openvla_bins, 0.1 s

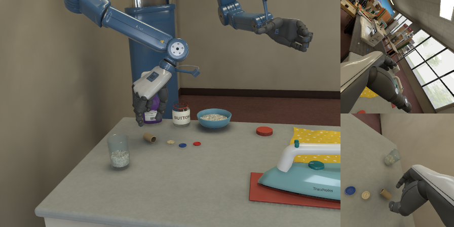R -77 21 1363, -9 85 51, -78 26 -57, 35, tips 21 27 176, 21 106 178, 9 62 105, -14 57 94, -30 56 85. L 412 -295 1330, -43 40 -81, -90 -17 40, 136, tips 21 15 175, 30 -148 177, 6 -149 178, -18 -150 173, -40 -147 146. Camera 1468, -5 -93 -36

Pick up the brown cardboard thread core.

128 136 130 128 131 128 63 128 129 129 128 127 128 128 128 128 128 128 128 128 128 128 128 128 128 128 128 128 255 128 128 128 128 128 128 128 128 128 128 128 128 128 128 128
